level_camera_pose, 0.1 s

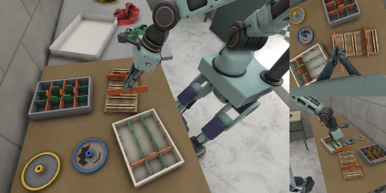R -51 445 397, -42 91 -6, -14 0 99, 3. Camera 569, 2 79 62, 100 -3 0
R487611349458591494486500599003

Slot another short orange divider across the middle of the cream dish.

R492611336460591491478500598000
